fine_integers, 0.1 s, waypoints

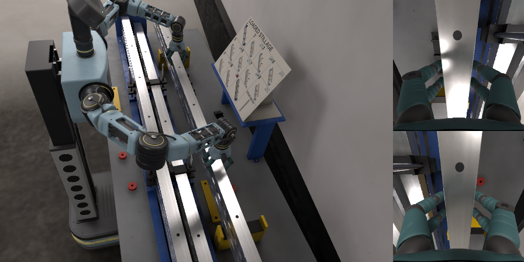R 503 -362 218, 0 0 -100, 100 2 0, 43, tips 19 -28 131, 19 32 131, -19 31 131, -19 -28 131. L 494 368 217, -1 0 -100, -100 -2 1, 43, tips 19 28 130, 19 -32 131, -19 -32 131, -19 27 131. Base. Camera 145 -1065 1265, 23 64 -74, 96 -25 8
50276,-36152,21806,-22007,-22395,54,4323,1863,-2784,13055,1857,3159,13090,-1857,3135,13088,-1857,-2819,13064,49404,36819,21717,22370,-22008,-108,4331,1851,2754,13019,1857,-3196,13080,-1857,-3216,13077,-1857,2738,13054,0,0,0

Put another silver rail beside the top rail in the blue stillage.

48392,-36187,29971,-22037,-22387,-11,2826,1860,-288,12125,1857,-782,11425,-1857,-800,11410,-1857,792,11482,47605,36736,29930,22329,-22162,16,2838,1850,287,12165,1857,690,11543,-1857,703,11480,-1857,-948,11382,-60,-2,0
